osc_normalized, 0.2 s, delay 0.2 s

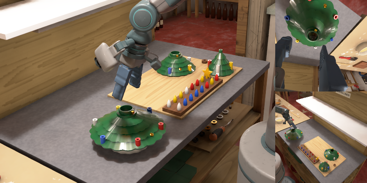R 396 339 183, 24 27 -93, -39 91 16, 79. Camera -447 891 690, 72 -53 -45, -61 -79 -6

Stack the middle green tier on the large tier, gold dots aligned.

[-0.036, -0.021, -0.020, 0.067, -0.095, 0.224, -0.76]
